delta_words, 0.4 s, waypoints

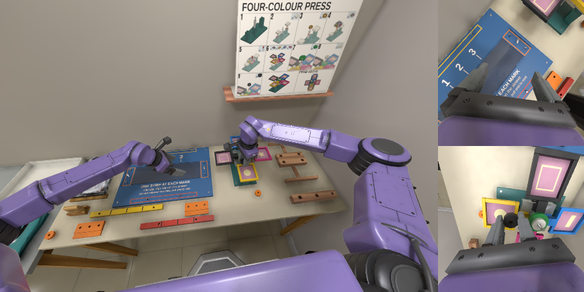R 116 563 397, 0 100 2, -42 -2 91, 31. L -196 575 380, 42 85 32, 59 0 -81, 94. Base. Head -8 49. Camera 1539, 0 75 66, 100 0 0

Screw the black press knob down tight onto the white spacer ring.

R right 9 up 13 away 70 tipaway 1 close 31 L right 0 B500500500
